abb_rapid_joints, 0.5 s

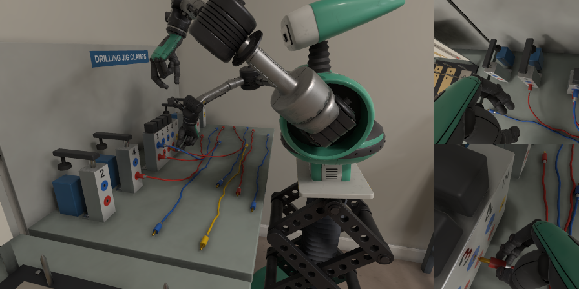R joints 105 39 -108 100 -110 81 -15, 562 -148 907, 37 36 -86, 1 -92 -39, 7, tips 13 34 125, 24 56 126, 6 57 126, -10 43 56, -22 42 51. L joints 139 24 -100 85 -75 103 -78, 482 60 1216, -15 -23 -96, -69 -67 27, 24, tips 15 -27 124, 24 -67 125, 7 -67 125, -10 -41 66, -21 -39 60. Torso joints 246. Base. Camera 138 804 1310, 24 -91 -35, -97 -25 0
T_ROB_R: MoveAbsJ [104.8,38.5,-108.3,100.0,-109.5,81.5,-14.7], vmax, fine, tool0;
T_ROB_R: g_MoveTo 7.2;
T_ROB_R: Set_thumb [13.4,34.2,124.7];
T_ROB_R: Set_index [24.1,55.9,126.3];
T_ROB_R: Set_middle [5.6,56.9,126.1];
T_ROB_R: Set_ring [-10.4,42.9,55.8];
T_ROB_R: Set_little [-21.9,41.7,51.0];
T_ROB_L: MoveAbsJ [139.1,24.3,-99.5,85.3,-74.7,103.4,-77.6], vmax, fine, tool0;
T_ROB_L: g_MoveTo 24.3;
T_ROB_L: Set_thumb [15.1,-27.3,124.4];
T_ROB_L: Set_index [23.6,-66.6,125.5];
T_ROB_L: Set_middle [6.5,-66.7,125.3];
T_ROB_L: Set_ring [-9.6,-40.5,66.4];
T_ROB_L: Set_little [-21.0,-39.0,59.7];
Set_torso [246.4];
Set_base [0.0,0.0,0.0];

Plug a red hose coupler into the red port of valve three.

T_ROB_R: MoveAbsJ [104.7,38.2,-108.2,99.0,-109.5,81.3,-15.2], vmax, fine, tool0;
T_ROB_R: g_MoveTo 0.0;
T_ROB_R: Set_thumb [18.1,65.5,111.0];
T_ROB_R: Set_index [20.9,39.9,119.5];
T_ROB_R: Set_middle [5.1,41.8,118.1];
T_ROB_R: Set_ring [-10.6,43.2,55.6];
T_ROB_R: Set_little [-21.5,41.6,51.1];
T_ROB_L: g_MoveTo 24.6;
T_ROB_L: Set_thumb [15.2,-27.1,124.5];
T_ROB_L: Set_index [23.7,-66.4,125.6];
T_ROB_L: Set_middle [6.6,-66.3,125.3];
T_ROB_L: Set_ring [-9.7,-40.6,66.6];
T_ROB_L: Set_little [-21.6,-39.0,59.9];
Set_base [0.0,-0.1,0.0];
